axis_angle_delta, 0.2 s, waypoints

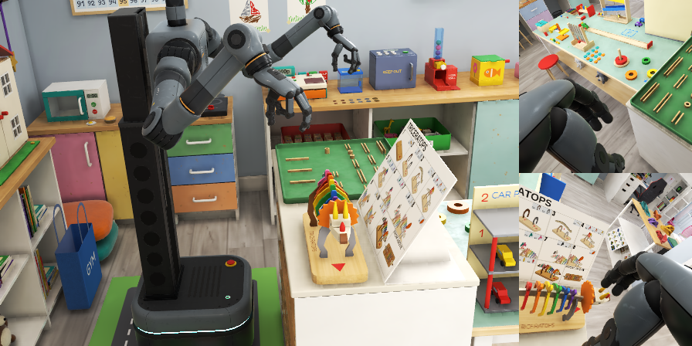R 383 -640 363, 1 -1 -100, 85 -52 1, 73, tips 17 2 124, 28 91 125, 6 92 125, -13 41 67. L 632 275 255, -22 -24 -95, -92 36 12, 42, tips 17 -17 124, 26 -76 125, 6 -76 124, -13 -40 66. Base. Camera 344 -1961 814, -2 92 -40, 100 0 -6

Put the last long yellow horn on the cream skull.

right position: -0.5 0.6 0.4; rotation: 0.49 0.39 0.78 1.6; thumb: 0.0 0.0 0.0; index: 0.0 0.0 0.0; middle: 0.0 0.0 0.0; ring: 0.0 0.0 0.0
left position: 0.0 0.0 0.0; gripper: 4.2; thumb: 0.0 0.0 0.0; index: 0.1 0.0 0.0; middle: 0.0 0.0 0.0; ring: 0.0 0.0 0.0
base: 0.0 0.0 0.0
